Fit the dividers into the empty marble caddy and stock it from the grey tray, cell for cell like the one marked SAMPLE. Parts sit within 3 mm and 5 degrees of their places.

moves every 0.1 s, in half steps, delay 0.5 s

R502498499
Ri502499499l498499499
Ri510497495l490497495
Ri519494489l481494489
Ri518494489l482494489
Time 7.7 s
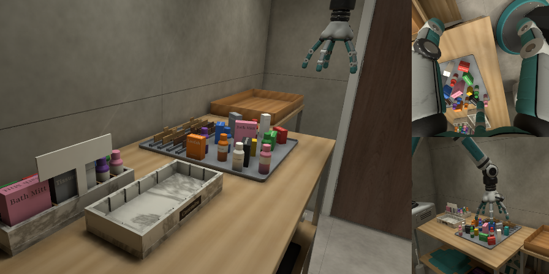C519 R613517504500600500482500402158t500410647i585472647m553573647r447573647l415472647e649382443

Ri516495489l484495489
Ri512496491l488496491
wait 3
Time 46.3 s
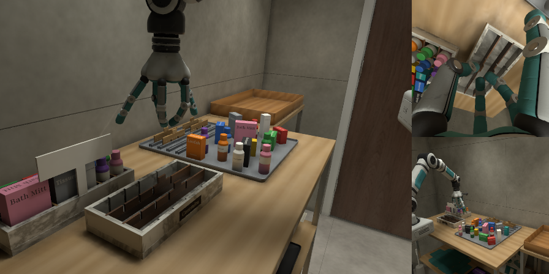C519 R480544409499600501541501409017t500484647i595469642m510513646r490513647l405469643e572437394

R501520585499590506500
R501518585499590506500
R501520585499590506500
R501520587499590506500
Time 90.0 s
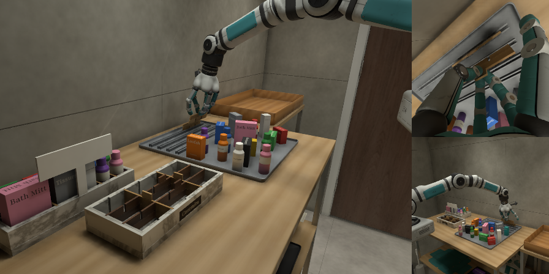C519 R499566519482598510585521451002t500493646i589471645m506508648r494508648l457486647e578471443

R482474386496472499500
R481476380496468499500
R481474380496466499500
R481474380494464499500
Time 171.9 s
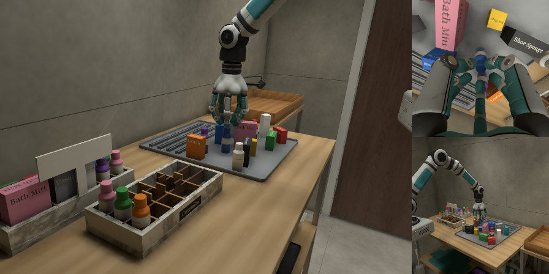C519 R522563465500600500428500430032t500476647i523493647m514519647r486519647l477493647e585434420

hold
Rt500502500i498500500m499498500r501499500l502500500
Rt500505500i495501500m497495500r503496500l505501500
Rt500505500l505501500
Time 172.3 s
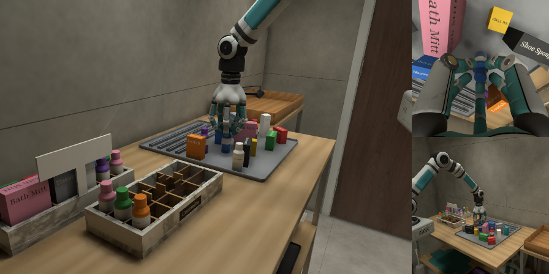C519 R522567464500600500428500430032t500476647i523493647m514519647r486519647l477493647e583436421

Rt500505500i495502500m497495500r503496500l505502500
Rt500505500i495502500m496495500r503496500l505502500
Rt500505500i495502500m496495500r503496500l505502500
Rt500501500i494502500m499499500r503496500l506502500
Rt500504498i494502497m496494496r504495497l506502497
Rt500510494i486504491m490487490r509489491l514504491
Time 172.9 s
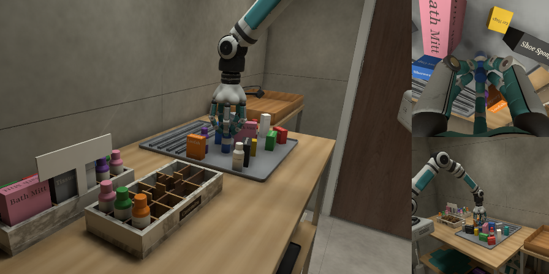C519 R521567464500600500428500430023t500481647i519494647m511515647r488516647l481494647e583436421

Rt500516490i479507484m486480484r513482485l521507484
Rt500512493i484505489m489485489r509487490l516505489
Rm490486490r509488491l515505491
Rt500511494i485505491
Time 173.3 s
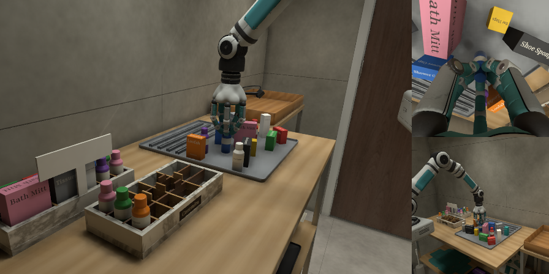C519 R521567464500600500428500430018t500483648i516495648m510514648r490513648l484495648e583436421

hold
hold
R502484499
R502468499
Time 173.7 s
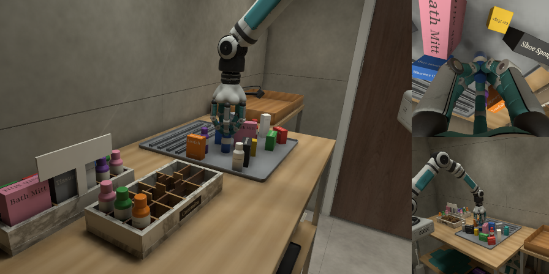C519 R521567464500600500428500430015t500485646i515495646m509512647r491513646l485495646e583436421

R502454500
R502448500
R502464500
hold
R500498500
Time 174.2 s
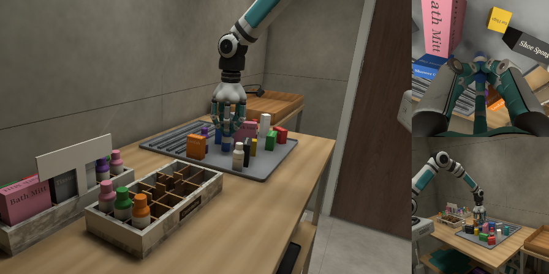C519 R522564464500600500428500430015t500485646i515495646m509512647r491513646l485495646e585435420

hold
hold
hold
R491494477500498502500
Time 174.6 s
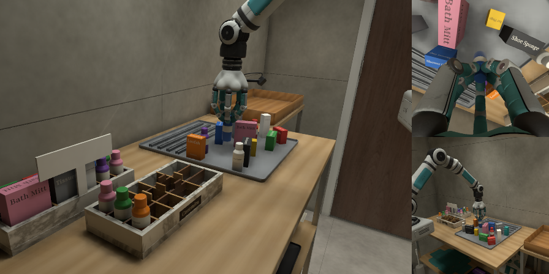C519 R522557464500600500428500430015t500485646i515495646m509512647r491513646l485495646e587432418

R479490451500496502500
R467486426500494500500
R457484409500492500500
R450480396500492500500
R449480392500490500500
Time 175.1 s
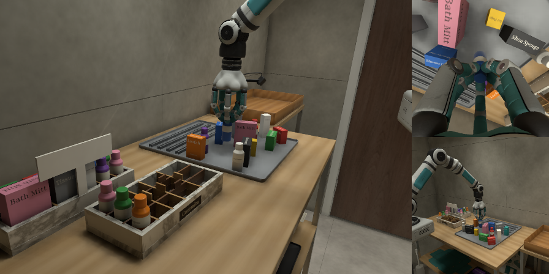C519 R521557464500600500428500430015t500485646i515495646m509512647r491513646l485495646e587431417

R450480390500488500500
R448480390498488500500t500513493i483507489m489484489r510486490l518505489
R448480390498490500500t500513492i482507488m488483488r511485489l519505488
R447480392500490502500t500514492i481507488m487483487r511484488l520505488
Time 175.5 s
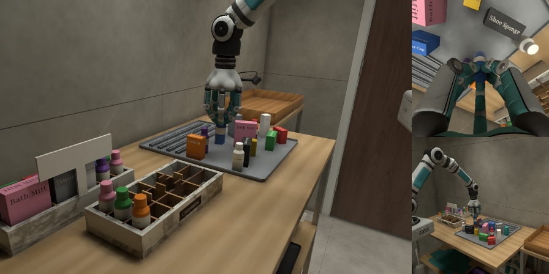C519 R513554447500600500432500427015t500485646i515495646m509512647r491513646l485495646e584429408

R450480390500488502500t500515491i480507487m487482486r512483487l521506487
R450480390498488500500i479508486m486481485l521506486
R447480392498488500500t500513492i482507488m488483487r511485489l518505488
R447480392498490501500t500512493i484506490m490485489r509487490l516504490
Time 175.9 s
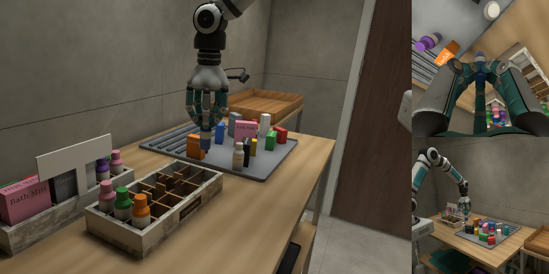C519 R501550422501600500438501421015t500485646i515495646m509512647r491512646l485495646e580429398

R452480397498490501500t500511494i485505491m490486490r509488491l515504491
R456480404500492502500
R461482418500494502500r509488492
R470486432498494500500
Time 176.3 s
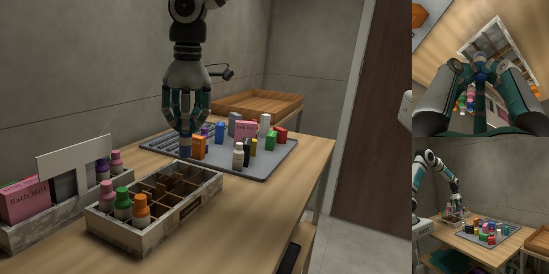C519 R489546398501600501445501416015t500485646i515495646m509512647r491512646l485495646e575432388

R478490449498496500500
R484492465500498502500
R494494482500498502500
hold
